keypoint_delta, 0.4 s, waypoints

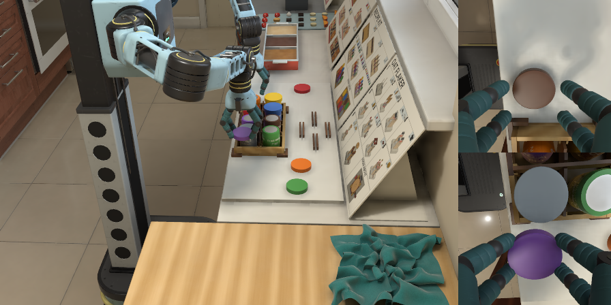R -6 805 1368, 0 100 -1, 99 0 -15, 39, tips 19 -27 130, 19 29 131, -19 29 131, -19 -29 131. L 33 853 1732, 1 100 0, 99 -1 -10, 52, tips 19 34 131, 19 -34 131, -19 -34 131, -19 34 131. Base. Camera 1673, -3 54 84, 100 5 0

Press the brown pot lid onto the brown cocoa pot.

R520501603516500496487500504t499513497i500480494m500478493r500520494 L500500501496501500505501499i500500500m500500500r500500500 B500500500
